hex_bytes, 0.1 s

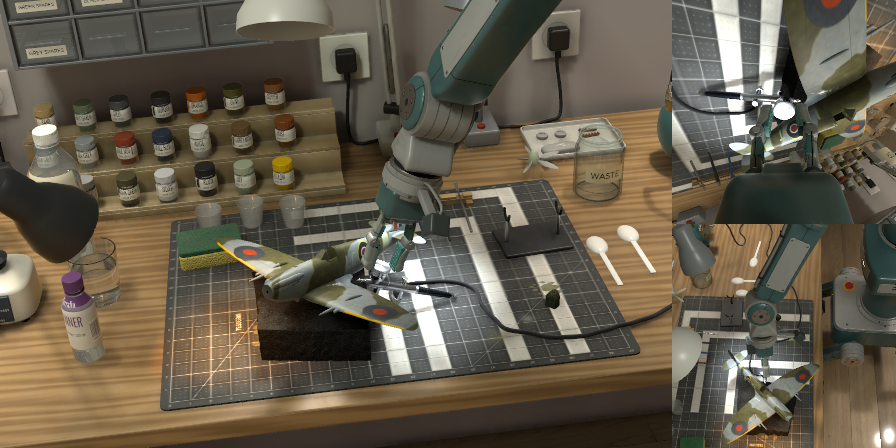R 6 711 1073, -34 94 -8, -89 -35 -30, 25. Camera 791, -4 52 85, 100 7 0

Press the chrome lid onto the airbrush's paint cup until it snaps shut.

8038067FC8107EE7F37D5
